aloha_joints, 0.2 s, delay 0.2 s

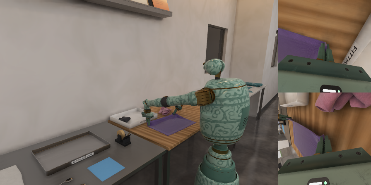R joints 51 20 -16 49 102 -103 -172, 601 -223 32, 11 69 -71, 38 -69 -61, 3. L joints 81 6 -93 24 117 -94 -44, 619 182 26, -9 0 -100, 100 -2 -9, 3. Torso joints 325. Base. Camera -448 1374 706, 69 -69 -22, -71 -71 -1
[1.421, 0.104, -1.616, 0.423, 2.047, -1.642, -0.770, 0.03, 0.888, 0.357, -0.275, 0.850, 1.778, -1.791, -3.005, 0.03, 0.325, 0.000, 0.000, 0.000]

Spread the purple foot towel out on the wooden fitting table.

[1.431, 0.088, -1.607, 0.390, 2.054, -1.661, -0.781, 0.28, 0.892, 0.365, -0.277, 0.873, 1.799, -1.817, -2.966, 0.26, 0.325, 0.000, 0.000, 0.000]
